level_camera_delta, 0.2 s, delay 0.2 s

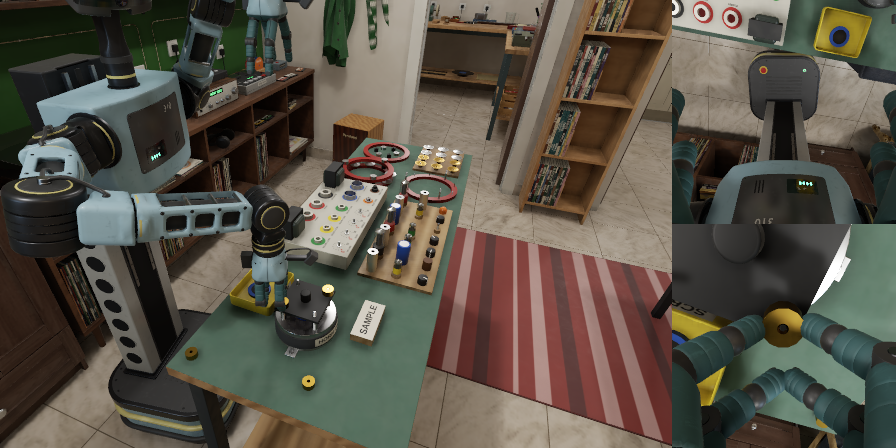R -112 577 572, 0 100 0, 3 0 -100, 17, tips 18 -17 130, 19 16 131, -19 6 127, -19 -6 127. L -130 170 852, 0 100 0, -19 0 -98, 112, tips 19 66 131, 19 -66 131, -19 -66 131, -19 66 131. Base. Camera 680, 2 56 83, 100 -3 0

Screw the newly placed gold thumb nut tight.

R509500517500625500485t501511496i499482493m500494497r500506497 L500500500500500500500 B500500500
